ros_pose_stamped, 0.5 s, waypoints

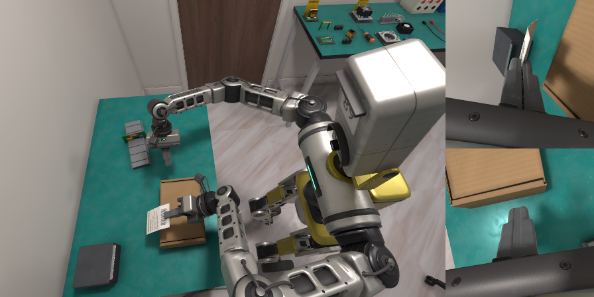R 543 -181 140, -2 50 -87, 100 4 0, 0. L 530 26 170, 88 3 -48, -48 -2 -88, 0. Base. Camera 403 219 894, -8 -51 -86, -99 10 4
right_pose: {position: {x: 0.5428, y: -0.1810, z: 0.1401}, orientation: {x: -0.670, y: -0.696, z: -0.180, w: 0.187}}
right_gripper: {position: 0.0000}
left_pose: {position: {x: 0.5296, y: 0.0262, z: 0.1697}, orientation: {x: -0.619, y: 0.597, z: -0.354, w: 0.367}}
left_gripper: {position: 0.0000}
base: {forward: 0.0000, left: 0.0000, turn_left: 0.000}

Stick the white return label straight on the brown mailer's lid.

right_pose: {position: {x: 0.5427, y: -0.1809, z: 0.1403}, orientation: {x: -0.672, y: -0.694, z: -0.181, w: 0.186}}
right_gripper: {position: 0.0005}
left_pose: {position: {x: 0.4799, y: -0.0201, z: 0.1680}, orientation: {x: -0.617, y: 0.597, z: -0.355, w: 0.370}}
base: {forward: 0.0006, left: 0.0000, turn_left: 0.000}
